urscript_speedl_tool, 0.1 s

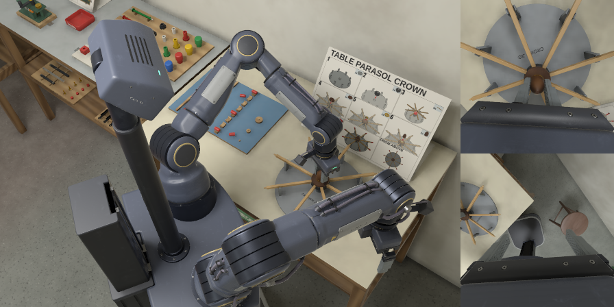R 243 1032 500, 0 100 0, 20 0 -98, 110. L 183 1274 861, 0 100 0, -44 0 90, 26. Base. Camera 1364, -6 80 60, 100 8 0

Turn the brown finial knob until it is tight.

speedl(in_tool([0.000, 0.000, 0.000, 0.00, 0.00, 0.00]), a=5) # right
rq_move(0) # right
speedl(in_tool([0.000, 0.000, 0.000, 0.00, 0.00, 0.00]), a=5) # left
rq_move(217) # left
set_base([0.000, 0.000, 0.00])
